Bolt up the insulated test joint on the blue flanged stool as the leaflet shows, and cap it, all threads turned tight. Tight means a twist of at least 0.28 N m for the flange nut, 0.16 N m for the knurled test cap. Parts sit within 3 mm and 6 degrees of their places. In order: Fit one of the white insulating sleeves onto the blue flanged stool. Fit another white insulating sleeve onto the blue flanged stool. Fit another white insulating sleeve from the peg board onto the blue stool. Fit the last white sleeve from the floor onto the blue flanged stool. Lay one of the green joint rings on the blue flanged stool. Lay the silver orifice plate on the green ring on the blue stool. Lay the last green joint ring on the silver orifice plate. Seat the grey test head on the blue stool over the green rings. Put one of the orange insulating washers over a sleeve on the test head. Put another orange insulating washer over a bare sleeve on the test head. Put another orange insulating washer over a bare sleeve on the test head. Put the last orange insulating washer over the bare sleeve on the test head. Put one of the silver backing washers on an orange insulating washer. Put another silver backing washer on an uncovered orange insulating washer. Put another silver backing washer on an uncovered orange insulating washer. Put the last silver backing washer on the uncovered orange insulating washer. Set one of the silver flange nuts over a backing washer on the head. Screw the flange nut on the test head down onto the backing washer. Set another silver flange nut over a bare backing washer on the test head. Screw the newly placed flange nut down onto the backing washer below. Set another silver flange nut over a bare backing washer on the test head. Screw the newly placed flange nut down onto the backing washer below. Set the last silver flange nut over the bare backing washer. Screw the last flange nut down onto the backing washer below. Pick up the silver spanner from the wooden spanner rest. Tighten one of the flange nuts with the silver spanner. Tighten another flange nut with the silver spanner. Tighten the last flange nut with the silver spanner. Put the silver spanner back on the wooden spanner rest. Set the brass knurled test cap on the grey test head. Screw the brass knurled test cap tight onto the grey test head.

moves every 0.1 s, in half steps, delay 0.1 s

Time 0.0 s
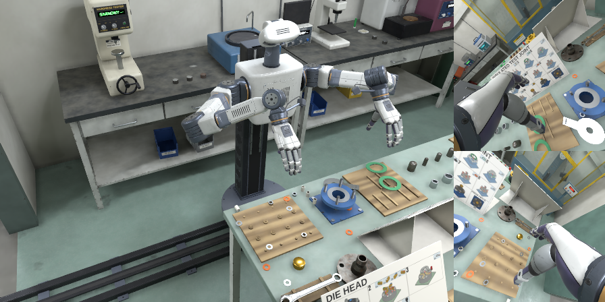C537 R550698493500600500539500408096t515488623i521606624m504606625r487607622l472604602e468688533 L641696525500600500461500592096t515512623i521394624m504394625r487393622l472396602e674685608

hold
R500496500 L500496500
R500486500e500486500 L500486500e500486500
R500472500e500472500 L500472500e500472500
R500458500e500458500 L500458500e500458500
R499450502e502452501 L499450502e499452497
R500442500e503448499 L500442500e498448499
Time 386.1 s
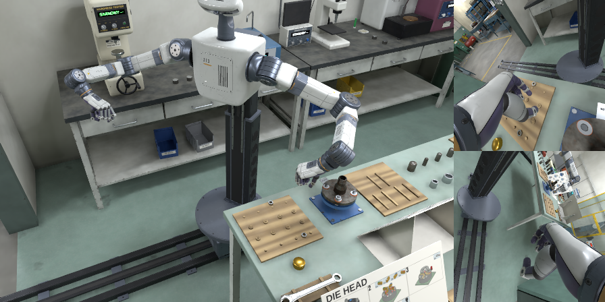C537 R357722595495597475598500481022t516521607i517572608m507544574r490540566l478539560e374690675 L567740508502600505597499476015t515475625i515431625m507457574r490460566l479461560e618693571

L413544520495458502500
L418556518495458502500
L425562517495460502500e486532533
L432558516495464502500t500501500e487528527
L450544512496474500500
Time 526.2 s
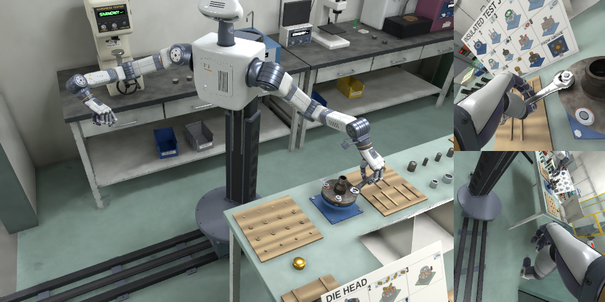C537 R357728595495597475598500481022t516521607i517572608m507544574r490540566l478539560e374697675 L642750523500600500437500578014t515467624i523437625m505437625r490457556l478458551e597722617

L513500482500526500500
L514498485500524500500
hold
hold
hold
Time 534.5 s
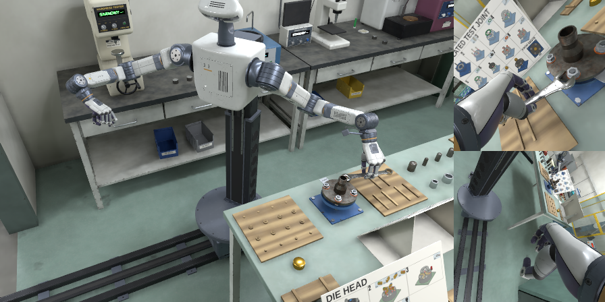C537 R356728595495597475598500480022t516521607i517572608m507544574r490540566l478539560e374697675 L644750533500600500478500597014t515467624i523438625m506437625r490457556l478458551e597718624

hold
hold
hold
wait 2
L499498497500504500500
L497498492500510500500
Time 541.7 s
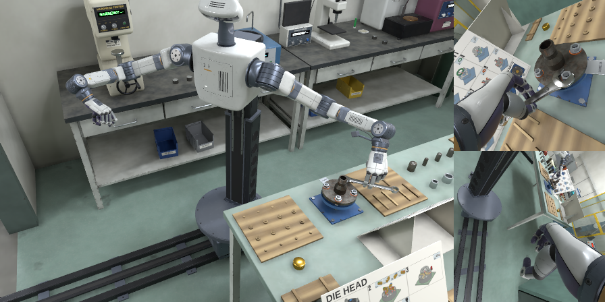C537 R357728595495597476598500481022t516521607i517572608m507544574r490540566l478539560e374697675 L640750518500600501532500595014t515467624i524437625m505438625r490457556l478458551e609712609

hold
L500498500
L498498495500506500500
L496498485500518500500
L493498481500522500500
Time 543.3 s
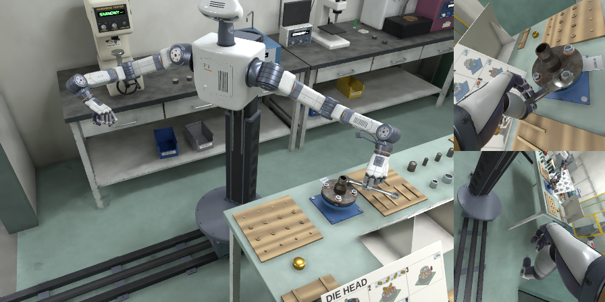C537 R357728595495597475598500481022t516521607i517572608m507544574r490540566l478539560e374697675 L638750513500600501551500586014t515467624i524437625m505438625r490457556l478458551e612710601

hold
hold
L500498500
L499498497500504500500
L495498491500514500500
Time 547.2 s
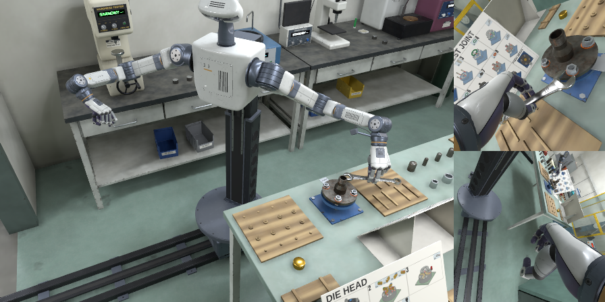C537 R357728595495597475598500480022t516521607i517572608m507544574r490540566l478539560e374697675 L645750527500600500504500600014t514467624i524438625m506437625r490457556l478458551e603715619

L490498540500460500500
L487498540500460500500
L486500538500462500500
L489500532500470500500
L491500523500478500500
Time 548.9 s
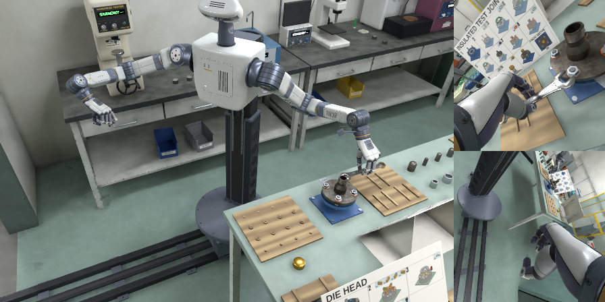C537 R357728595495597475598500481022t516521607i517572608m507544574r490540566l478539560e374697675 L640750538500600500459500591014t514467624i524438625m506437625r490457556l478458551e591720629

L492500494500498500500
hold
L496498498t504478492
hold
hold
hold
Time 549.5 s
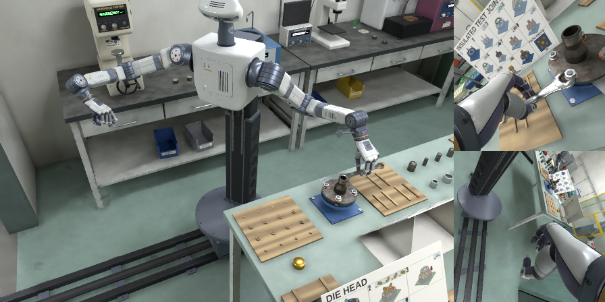C537 R357728595495597475598500481022t516521607i517572608m507544574r490540566l478539560e374697675 L639750537500600500458500591014t515467624i524438625m506437625r490457556l478458551e590721628

L496500498
L494500495
L491498491
L489498490
hold
hold
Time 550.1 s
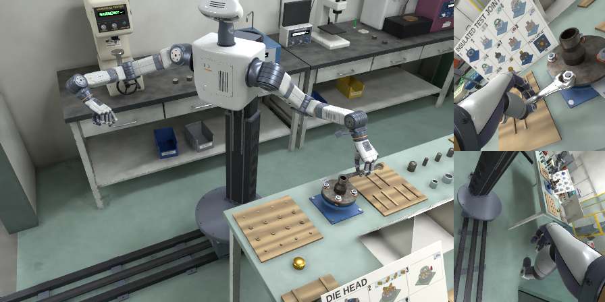C537 R357728595495597475598500481022t516521607i517572608m507544574r490540566l478539560e374697675 L638750536500600500458500591014t515467624i524438625m506437625r490457556l478458551e590721628

hold
L505498489500514500500
L510498480500526500500
L510498480500524500500
hold
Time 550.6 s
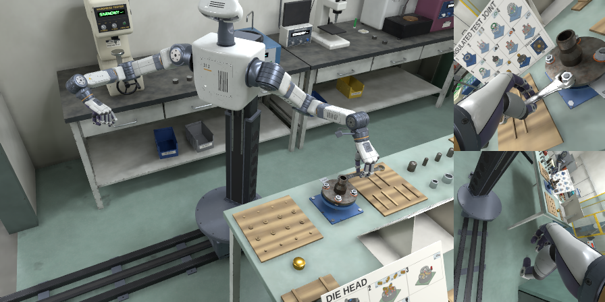C537 R356728595495597475598500481022t516521607i517572608m507544574r490540566l478539560e374697675 L639750533500600500468500595014t515467624i524438625m506437625r490457556l478458551e594719626

hold
hold
hold
hold
L503500490500512500500
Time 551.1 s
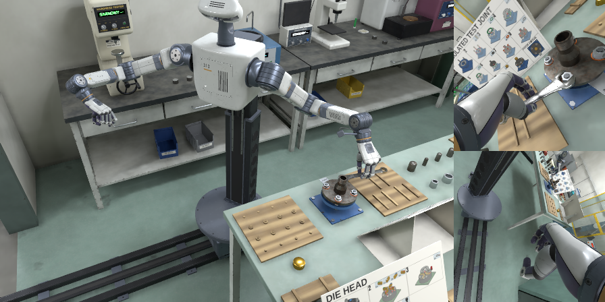C537 R357728595495597475598500481022t516521607i517572608m507544574r490540566l478539560e374697675 L639750533500600500470500596014t515467624i524438625m506437625r490457556l478458551e594719626

L505500480500522500500
L506498483500520500500
hold
L500498500
hold
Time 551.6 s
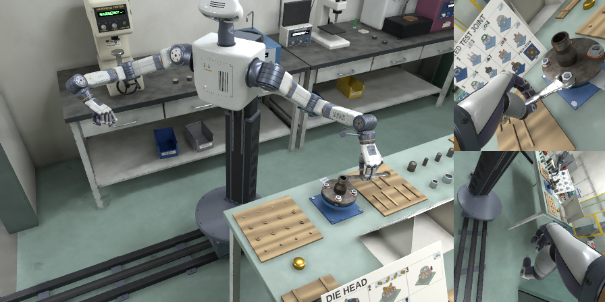C537 R357728595495597475598500481022t516521607i517572608m507544574r490540566l478539560e374697675 L640750530500600500481500598014t515467624i524438625m506437625r490457556l478458551e598717624

hold
L503500488500512500500
L503500479500524500500
L502498481500520500500
hold
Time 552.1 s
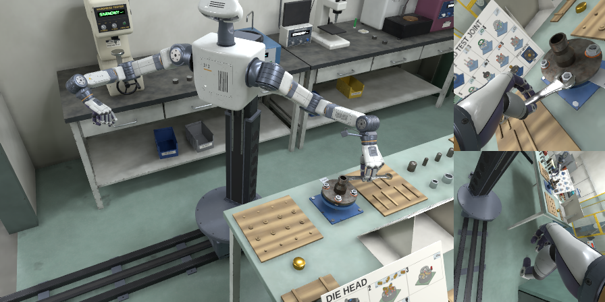C537 R357728595495597475598500481022t516521607i517572608m507544574r490540566l478539560e374697675 L640750528500600500491500600014t515467624i524438625m506437625r490457556l478458551e600717622

L500498500
hold
hold
L501500489500514500500
L501500480500524500500
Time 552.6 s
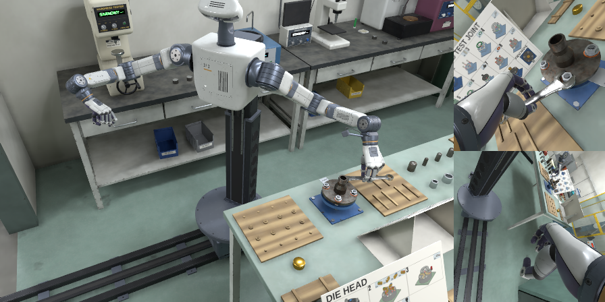C537 R357728595495597475598500481022t516521607i517572608m507544574r490540566l478539560e374697675 L640750527500600500492500600014t515467624i524438625m506437625r490457556l478458551e601716621

L502498481500520500500
hold
hold
hold
hold
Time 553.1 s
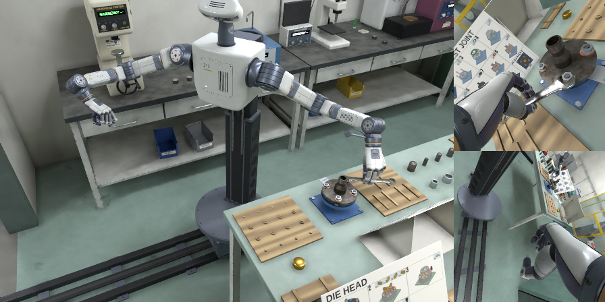C537 R356728595495597475598500481022t516521607i517572608m507544574r490540566l478539560e374697675 L640750524500600500504500600014t515467624i524438625m506437625r490457556l478458551e603715618

L499500488500512500500
L499500479500524500500
L498498481500522500500
hold
L500498500
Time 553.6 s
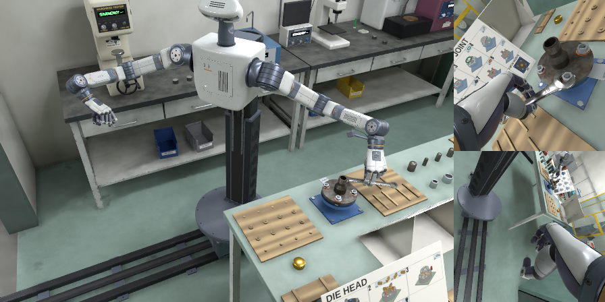C537 R357728595495597475598500481022t516521607i517572608m507544574r490540566l478539560e374697675 L640750522500600500515500599014t515467624i524438625m506437625r490457556l478458551e606714614

hold
hold
L499500488500512500500
L496500480500522500500
L496498480500520500500
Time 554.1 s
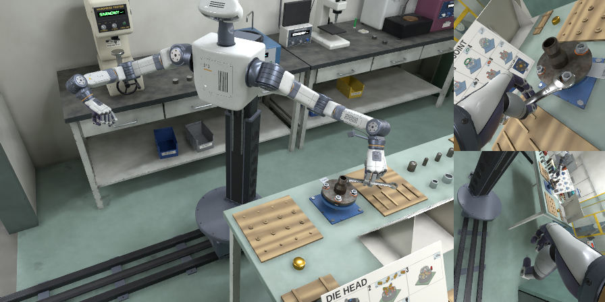C537 R357728595495597475598500480022t516521607i517572608m507544574r490540566l478539560e374697675 L640750520500600500522500598014t515467624i524438625m506437625r490457556l478458551e607713612

hold
hold
hold
hold
L498500490500512500500
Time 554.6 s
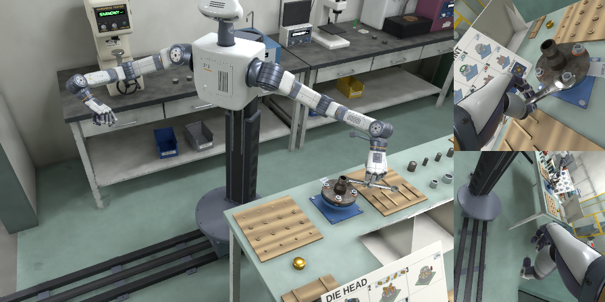C537 R357728595495597475598500481022t516521607i517572608m507544574r490540566l478539560e374697675 L640750519500600500526500597014t515467624i524438625m506437625r490457556l478458551e608712611

L495500482500524500500
L495498482500522500500
hold
L499498497
L500498500
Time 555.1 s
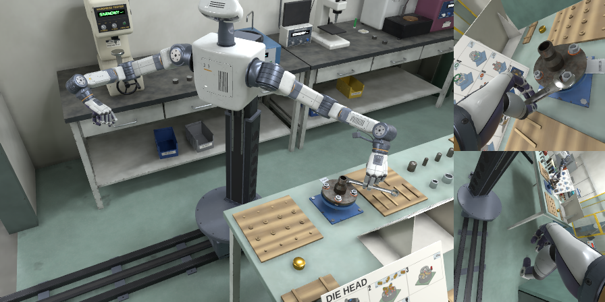C537 R357728595495597475598500481022t516521607i517572608m507544574r490540566l478539560e374697675 L639750516500600500537500593014t515467624i524438625m506437625r490457556l478458551e610711607

hold
L498500495500506500500
L494500484500518500500
L493498481500522500500
hold
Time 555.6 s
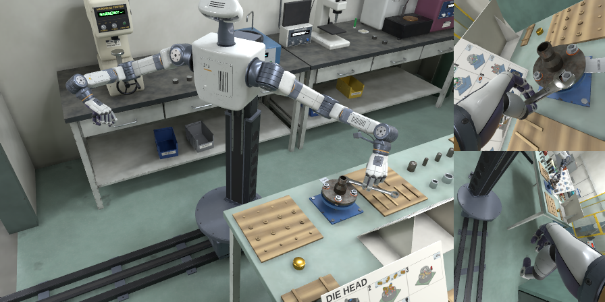C537 R357728595495597475598500480022t516521607i517572608m507544574r490540566l478539560e374697675 L638750514500600500546500589014t515467624i524438625m506437625r490457556l478458551e612710603

L499498497
hold
hold
L494500490500512500500
L491500482500524500500
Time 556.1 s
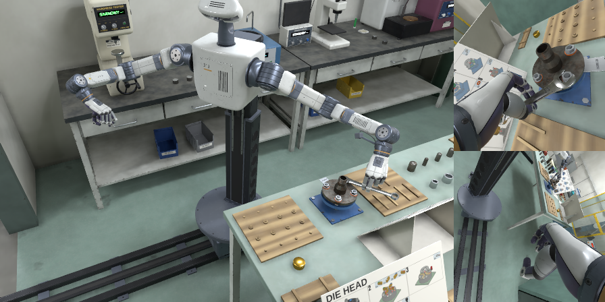C537 R357728595495597475598500481022t516521607i517572608m507544574r490540566l478539560e374697675 L638750513500600500549500587014t515467624i524438625m506437625r490457556l478458551e612710602

L491498482500522500500
hold
hold
hold
hold
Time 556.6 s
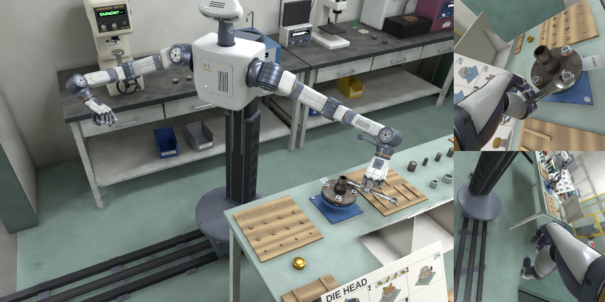C537 R357728595495597475598500481022t516521607i517572608m507544574r490540566l478539560e374697675 L637750511500600500557500582014t515467624i524438625m506437625r490457556l478458551e614709599

L499500497500502500500
L497500496500506500500
hold
hold
L498498499
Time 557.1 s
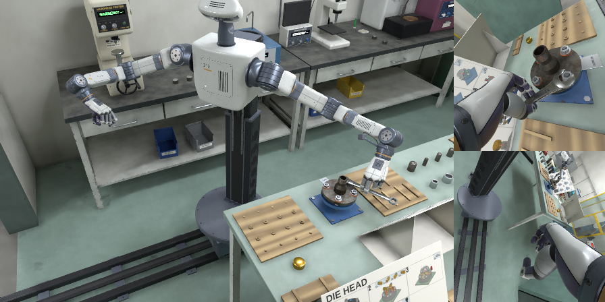C537 R357728595495597475598500481022t516521607i517572608m507544574r490540566l478539560e374697675 L636750511500600500559500581014t515467624i524438625m506437625r490457556l478458551e614709598

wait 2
L500500500500498500500
L503498504500496500500
L505498503
L508498502500496500500
L511500501500496500500
L512500499500496500500
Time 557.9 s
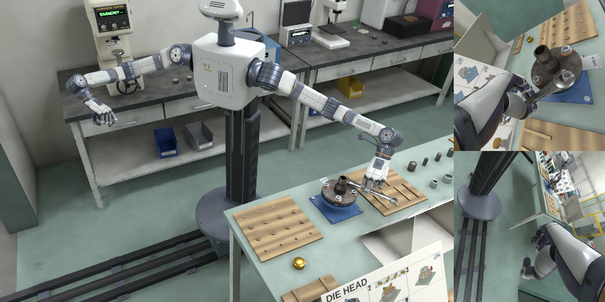C537 R356728595495597475598500480022t516521607i517572608m507544574r490540566l478539560e374697675 L637750511500600500558500582014t515467624i524438625m506437625r490457556l478458551e614709598

hold
hold
L500498500
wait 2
L511498501501496498500
L521498503500490500500
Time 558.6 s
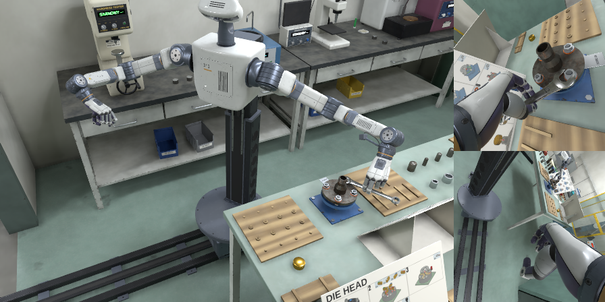C537 R357728595495597475598500481022t516521607i517572608m507544574r490540566l478539560e374697675 L639750511500600500556500583014t515467624i524438625m506437625r490457556l478458551e614709598

L524498516500480500500
L519500529500470500500
L515500538498462499500
L514498540498460499500
L510498540500460500500
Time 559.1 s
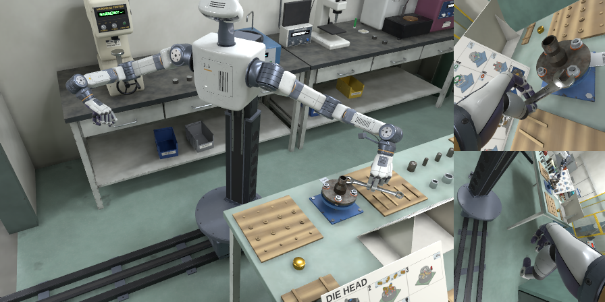C537 R357728595495597475598500481022t516521607i517572608m507544574r490540566l478539560e374697675 L643750516500600499536500593014t515467624i524438625m506438625r490457556l478458551e611711606

L508498539500460500500
L502500541500460500500e466522548
L500498542500460500500e457532539
L498498541500460500500e457532535
L496500540500460500500
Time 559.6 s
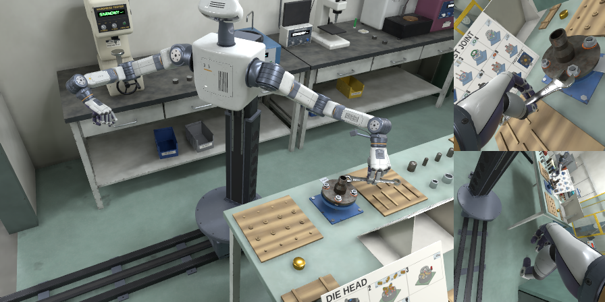C537 R357728595495597475598500481022t516521607i517572608m507544574r490540566l478539560e374697675 L645750526500600500503500600014t515467624i524438625m506438625r490457556l478458551e602717617

L494500539500462500500
L490500540500460500500
L485498540500460500500
L484498537500462500500
L488498530500470500500
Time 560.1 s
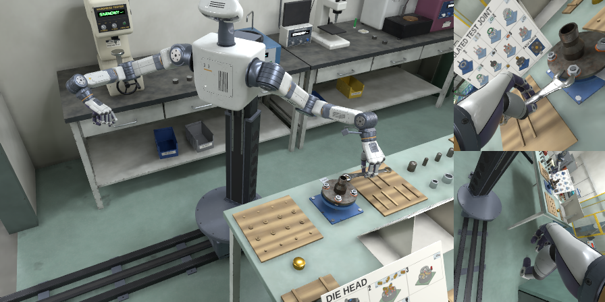C537 R357728595495597475598500481022t516521607i517572608m507544574r490540566l478539560e374697675 L643750536501600499470501595014t515467624i524438625m506438625r490457556l478458551e592721626

L493500523500478500500
L497500512500488500500
hold
hold
L500498500502500501500
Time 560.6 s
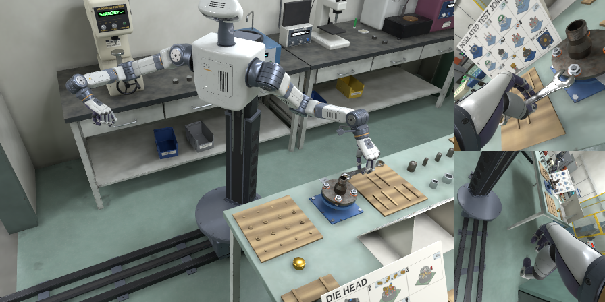C537 R357728595495597475598500481022t516521607i517572608m507544574r490540566l478539560e374697675 L641750540501600499457501590014t515467624i524438625m506438625r490457556l478458551e589722629

hold
Li498510497
hold
hold
L495500496500502500500
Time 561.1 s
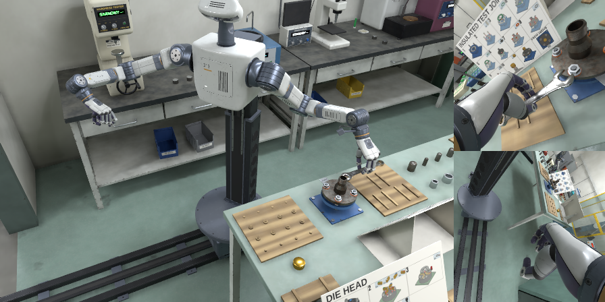C537 R357728595495597475598500481022t516521607i517572608m507544574r490540566l478539560e374697675 L641750540500600500457500590014t516467624i523437625m506438625r490457556l478458551e589722628

L492502489500504500500
L491502487500504500500
L492500489
L494498495
L495498497
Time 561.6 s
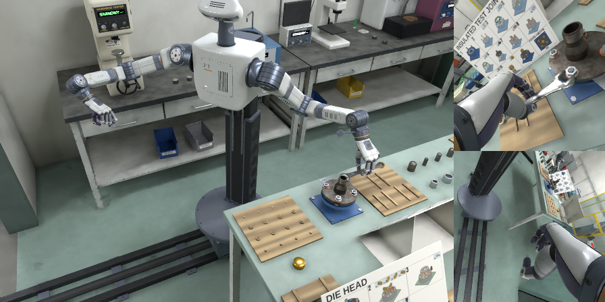C537 R357728595495597475598500481022t516521607i517572608m507544574r490540566l478539560e374697675 L640750538500600500459500591014t515467624i523437625m506437625r490457556l478458551e589722628

hold
hold
hold
L496500498
L494500495
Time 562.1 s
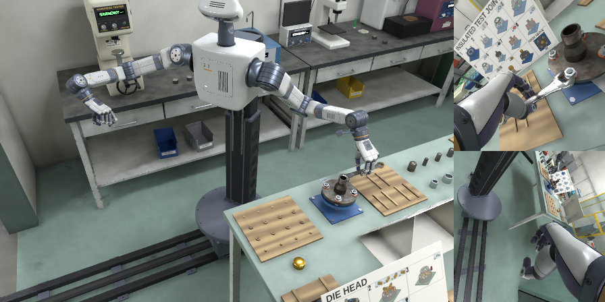C537 R357728595495597475598500481022t516521607i517572608m507544574r490540566l478539560e374697675 L640750538500600500459500591014t515467624i523437625m506437625r490457556l478458551e589722627

L491498491
L489498490
hold
hold
hold
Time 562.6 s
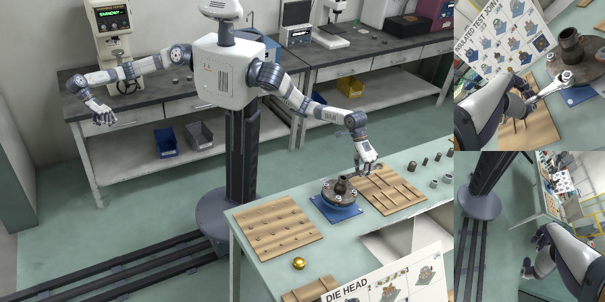C537 R357728595495597475598500481022t516521607i517572608m507544574r490540566l478539560e374697675 L638750536500600500459500591014t515467624i523437625m506437625r490457556l478458551e589723627

hold
L505498489500514500500
L510498478500528500500
L510498480500524500500
hold
hold
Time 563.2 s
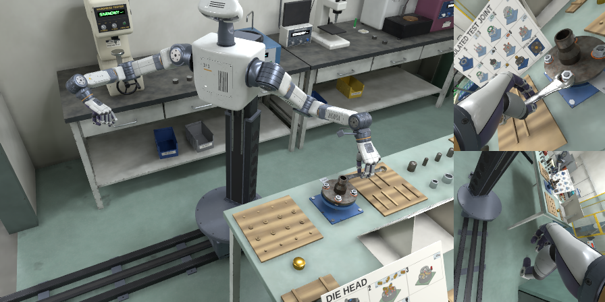C537 R357728595495597475598500480022t516521607i517572608m507544574r490540566l478539560e374697675 L639750533500600500471500596014t515467624i523437625m506437625r490457556l478458551e593721625

hold
hold
hold
L503500488500512500500
L505498480500524500500
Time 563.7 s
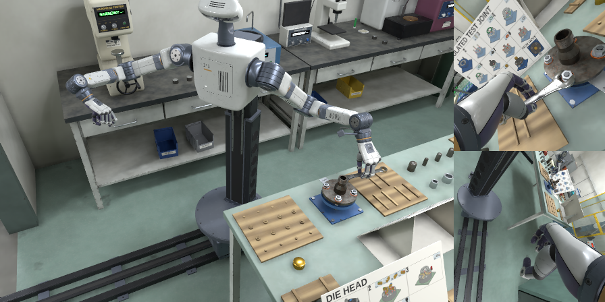C537 R357728595495597475598500481022t516521607i517572608m507544574r490540566l478539560e374697675 L639750533500600500471500596014t515467624i523437625m506437625r490457556l478458551e594721625

L504498482500520500500
hold
hold
L500498500
hold
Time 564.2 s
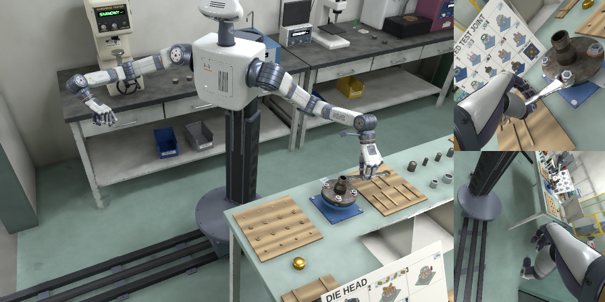C537 R357728595495597475598500481022t516521607i517572608m507544574r490540566l478539560e374697675 L640750531500600500482500598014t515467624i523437625m506437625r490457556l478458551e596719623

L501498494500508500500
L503498484500520500500
L503498479500522500500
L502500487500514500500
hold
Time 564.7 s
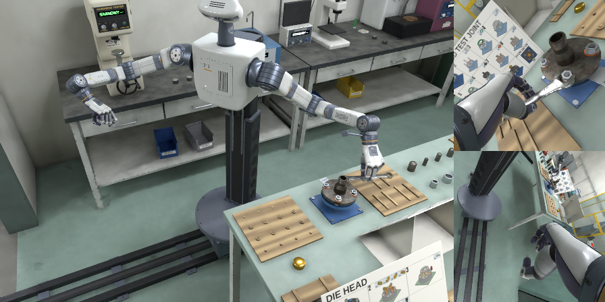C537 R357728595495597475598500481022t516521607i517572608m507544574r490540566l478539560e374697675 L641750528500600500493500600014t515467624i523437625m506437625r490457556l478458551e600718620

hold
hold
L500498500
L501498498500502500500
L501498489500512500500
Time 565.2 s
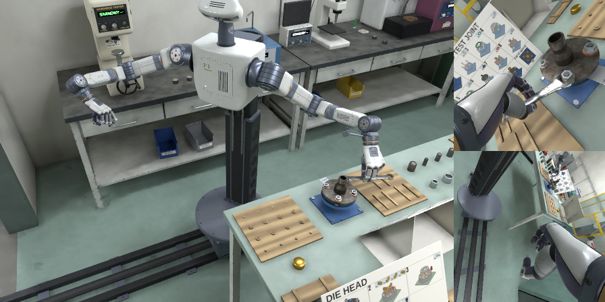C537 R357728595495597475598500481022t516521607i517572608m507544574r490540566l478539560e374697675 L641750528500600500494500600014t515467624i523437625m506437625r490457556l478458551e600718620

L502498481500522500500
L502500483500518500500
L500500491
hold
hold
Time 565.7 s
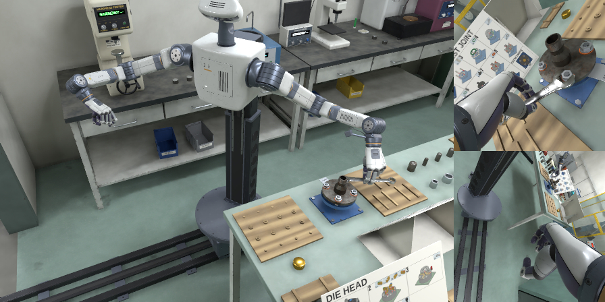C537 R357728595495597475598500481022t516521607i517572608m507544574r490540566l478539560e374697675 L641751525500600500505500600014t515467624i523437625m506437625r490457556l478458551e602716617

hold
L501498489500514500500
L499498479500524500500t502478492i500510497m499511495
L501498480500520500500
hold
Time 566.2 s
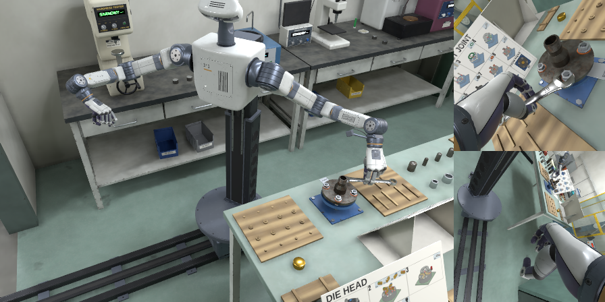C537 R357728595495597475598500481022t516521607i517572608m507544574r490540566l478539560e374697675 L641750522500600500514500599014t515467624i524437625m506438625r490457556l478458551e605715614

hold
hold
hold
L499500488500512500500
L496500480500524500500
